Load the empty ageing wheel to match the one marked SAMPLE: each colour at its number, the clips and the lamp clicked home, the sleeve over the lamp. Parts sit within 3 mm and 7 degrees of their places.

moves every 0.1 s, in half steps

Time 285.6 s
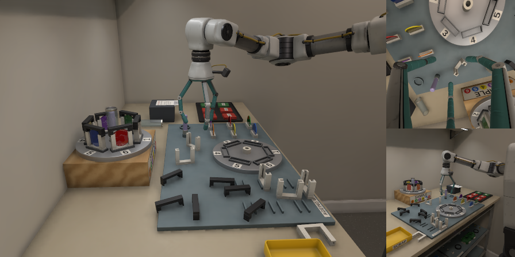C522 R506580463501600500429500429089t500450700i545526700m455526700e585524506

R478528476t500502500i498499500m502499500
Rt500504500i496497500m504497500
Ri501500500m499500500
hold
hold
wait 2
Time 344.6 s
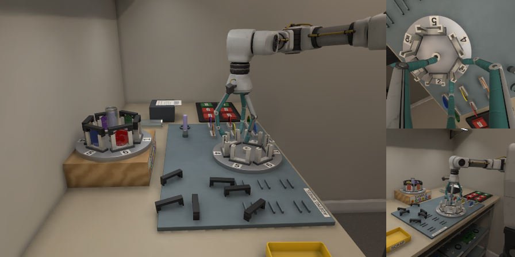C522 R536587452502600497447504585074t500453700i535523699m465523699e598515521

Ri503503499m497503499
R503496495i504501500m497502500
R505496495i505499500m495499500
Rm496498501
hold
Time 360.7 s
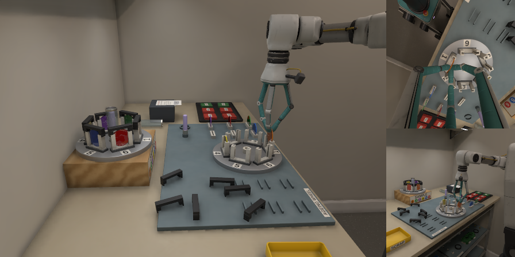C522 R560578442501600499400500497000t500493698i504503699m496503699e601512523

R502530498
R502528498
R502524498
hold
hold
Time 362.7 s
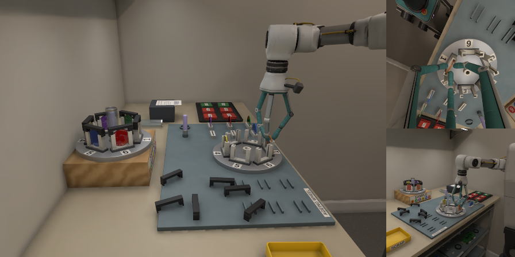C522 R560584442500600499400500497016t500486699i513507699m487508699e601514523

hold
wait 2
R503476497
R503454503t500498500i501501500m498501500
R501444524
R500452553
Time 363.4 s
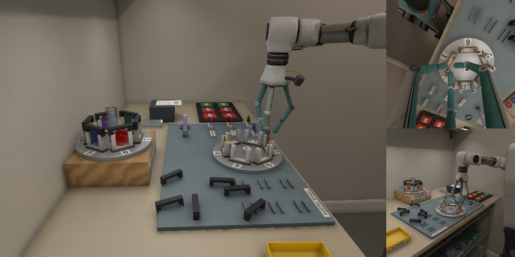C522 R560578444500600499400500497019t500484699i514508699m486509699e602512524

R498472589
R495492616502498500500
R495506632
R494512637
R494514635
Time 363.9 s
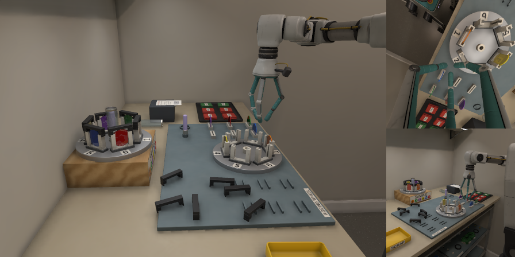C522 R559578468500600500400500497020t500484699i514508699m486509699e619509534

R494516626502498502500
R497524597
R498530564
R501526533
hold
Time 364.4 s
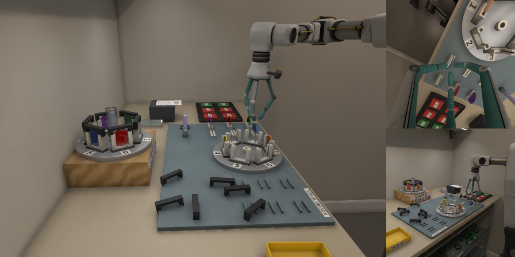C522 R558583484500600500400500496020t500484699i514508699m486509699e632508538

hold
R502500500
hold
hold
R501512496
R501524496498500500500
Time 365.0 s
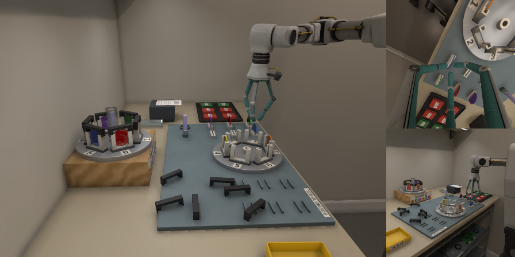C522 R558584484500600501400500496020t500484699i514508699m486509699e632508538

R501532496
R502530498t500502500i498499500m502499500
R502522498500500500500t500504500i496498500m504497500
R502514498
Rt500504500i496498500m504497500
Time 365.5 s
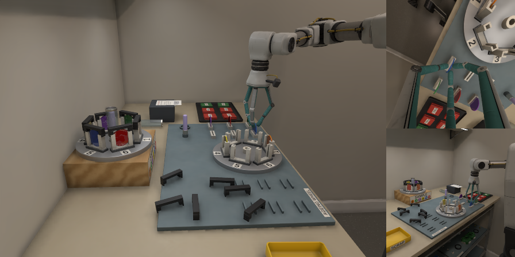C522 R558590484500600500400500496012t500487699i510506699m489506699e632510538

Rt500504500i496497500m504498500
Rt500504500m504498500
Rt500504500i496497500m504498500
Rt500499500i496497500m504497500
Ri501500500m504497500
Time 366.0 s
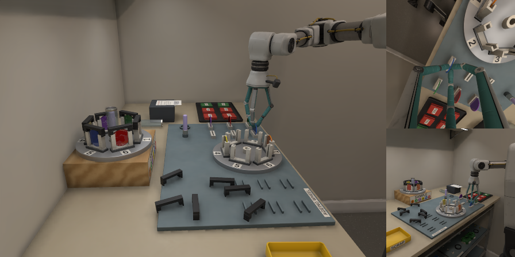C522 R558590484500600500400500496003t500490700i506504700m494504700e632510538

Rt500502499i499499499m501499499
Rt500510497i490494495m509494495
R502484498t500518493i480488490m518489490
R502462498t500521491i474485487m525485487e505484503
R502436498i476485488
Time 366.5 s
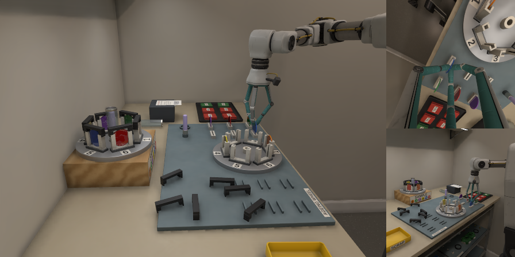C522 R558587484500600500400500496000t500493698i504503698m496503698e632509538

R501416496
R496412484500494500500
R489416461500482500500
R476432432500466500500m523486488
R465456399500450500500
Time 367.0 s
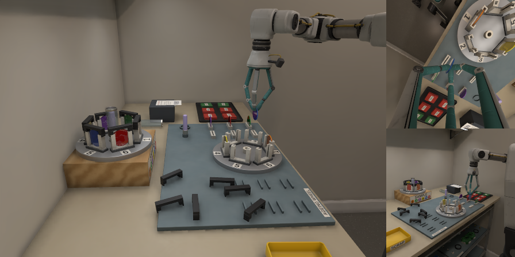C522 R555572478499600500401499484000t500493698i504503698m496503698e628506537

R456476377502438498500
R453488365502432498500e375508438
R452492359500432500500
R452492359500430500500
R452494359498430502500
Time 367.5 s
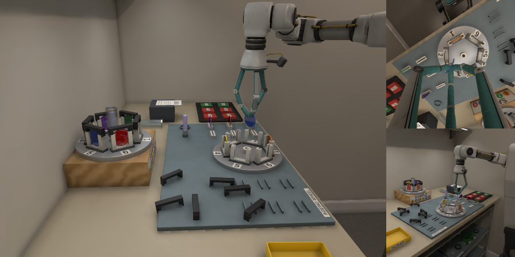C522 R545569451501600500419501441000t500493698i504503698m496503698e602507525

R452494359498430502500
R456496368498434502500
R461500382500438502500e421504415
R469512407500450500500e441506431
R480524437
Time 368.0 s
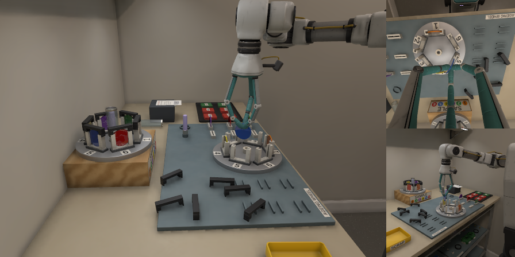C522 R536570429500600500448500414000t500493698i504503698m496503698e583509507

R491528467
R499520486498496502500
R501508494
hold
hold
hold
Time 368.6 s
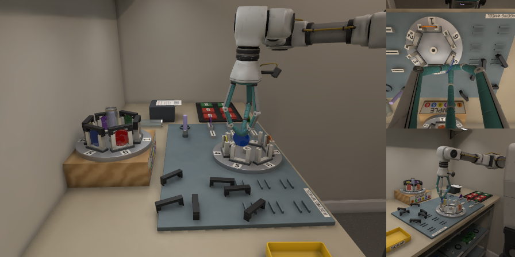C522 R534574425500600500454500411000t500493698i504503698m496503698e581511504

R503506497
R505514497502500500500
R505518497
R503520497
R502522498
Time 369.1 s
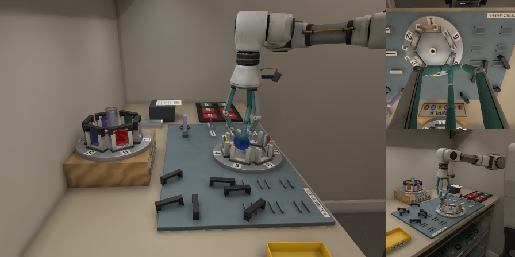C522 R535577425500600500454500411000t500493698i504503698m496503698e581512504

R502526500
R502528498
R502530498
R502528498
R504522499
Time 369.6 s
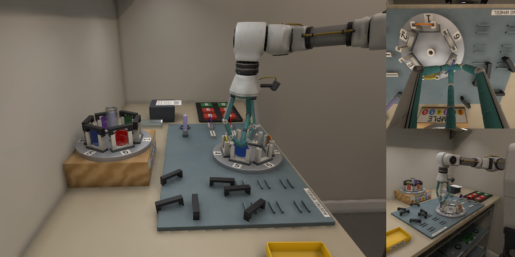C522 R535583425500600500454500411000t500493698i504503698m496503698e581515504

R502514500
hold
hold
hold
R503498497
hold
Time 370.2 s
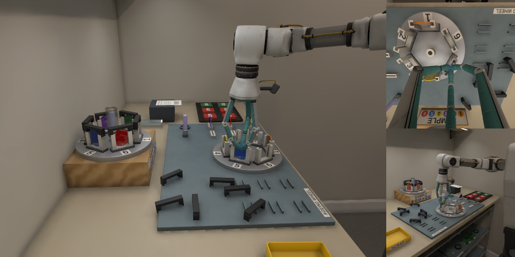C522 R535585425500600500454500411000t500493698i504503698m496503698e581516504

Rt500510497i488493495m512493495
Rt500499500i500500501m500500501
Ri501500500m499500500
Rt500499500i501500500m499500500
Rt500499499i501501499m498501499
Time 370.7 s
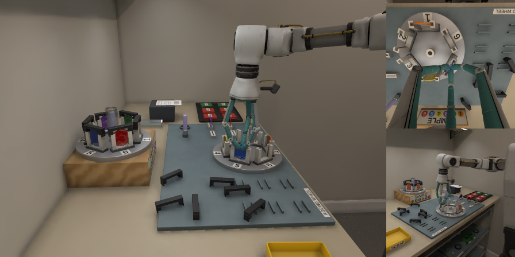C522 R535585425500600500454500411003t500490699i506505699m494505699e581516504

Rt500498499i502501499
Rt500496500i503501500m496502500
Ri503501500m497501500
Rt500498501i504502501m496502501
Ri504502501m497501501
Rt500499501m497501501
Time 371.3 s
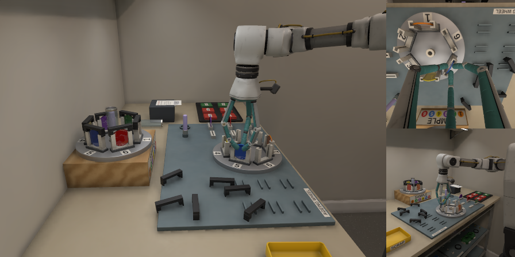C522 R535585425500600500454500411013t500486699i510507699m489507699e581516504

hold
hold
R502474498
R502450500i501500500
R499426504
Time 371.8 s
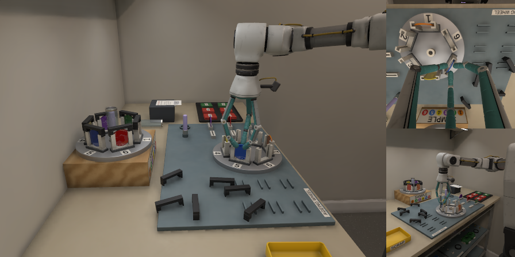C522 R535582425500600500454500411015t500485699i512507700m488507700e581515504

R497418515500502500500t500499500i502501500m498501500
R490434545500516500500e519464529
R483456580500530500500e535474545
R476484610500544500500t500499500e551486560
R471500626500550500500e560496566
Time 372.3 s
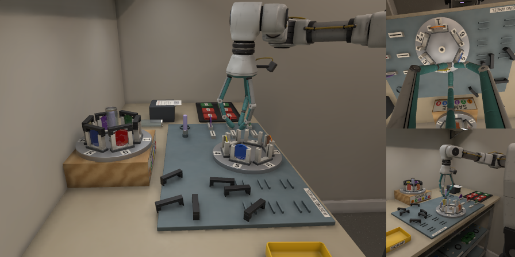C522 R532571436500600500442500418019t500484700i514508700m486508700e585509510

R469510634500552500500
R467516637500552500500
R468516639502552500500
R468518639502552500500
R467516637502552500500
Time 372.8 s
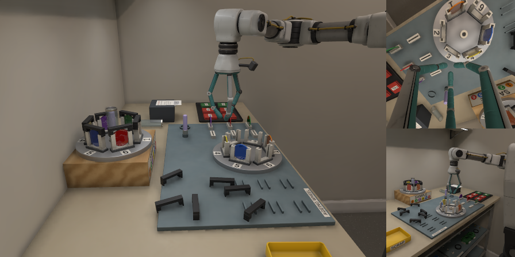C522 R526574463501600500417500444019t500484700i514508700m486508700e597510521

R467516637500554502500e545496535
R469516636500552502500e542500530
R469516636500552502500e532496524
R471516634502552502500e522502516
R471518626502548502500
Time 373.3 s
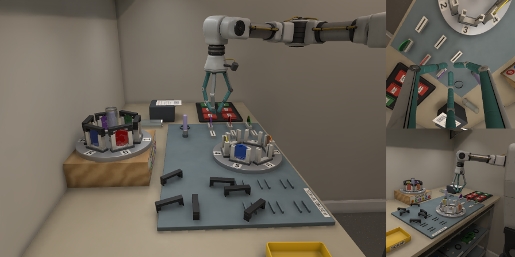C522 R520578491501600499402500478019t500484700i514508700m486508700e605509526

R478526595502536502500
R487532562502524500500
R495526532
R499514513500506502500
R500504502500502502500
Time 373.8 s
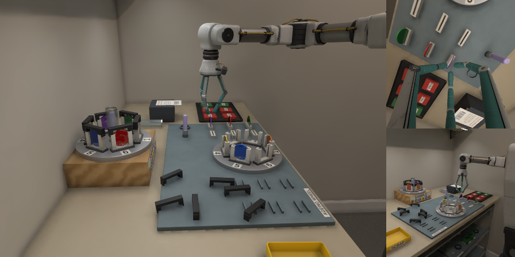C522 R517583505501600500400501495019t500484700i514508700m486508700e606511527

hold
hold
R505510497
R507522496502502500500
R507530496
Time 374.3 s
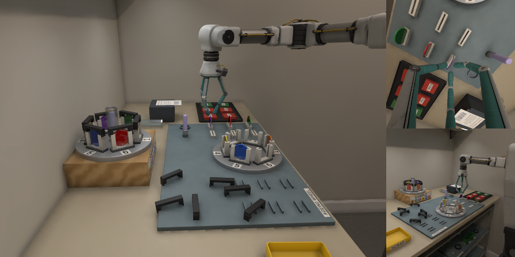C522 R517584505500600500400500495019t500484700i514508700m486508700e607512527

R503530497t500503500i497498500m503498500
R502520498t500505500i495497500m505497500
R502512498t500505500
Rt500505500i495497500m505497500
Rt500505500i495497500m505497500
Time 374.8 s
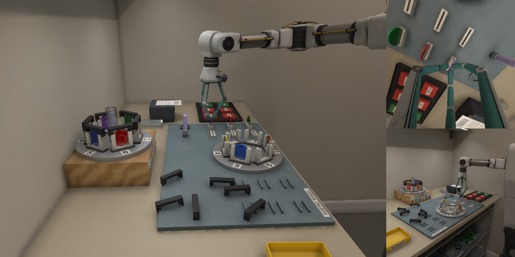C522 R517590505501600500400501496008t500489700i509505700m491505700e607513527

Rt500505500i495497500m505497500
Rt500500499i495497500m505497500
Rt500508497i491494496m509494496
Rt500515493i482489490m518489490
Rt500522491i475485486m525485486
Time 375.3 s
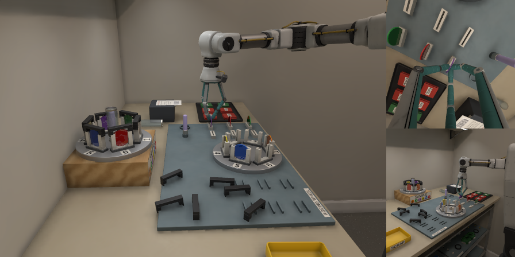C522 R517590505501600500400501496000t500492699i504503700m495503700e607513527

hold
Rm524485487
hold
R504486499
R504464499
R506446488500506502500
